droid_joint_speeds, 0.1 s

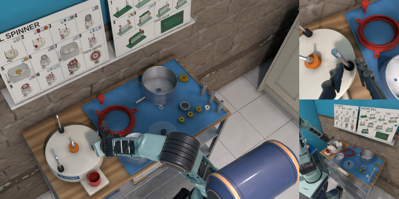R joints -52 24 -37 125 -31 13 72, 527 73 122, 49 -20 -85, -37 -93 0, 34. Torso joints 303. Base. Camera -3 525 1445, 32 -48 -82, -78 -62 6

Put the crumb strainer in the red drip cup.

[-0.11, -0.27, 0.00, -0.02, -0.02, 0.36, -0.07, 0.75, 0.000, 0.000, 0.000, 0.00]
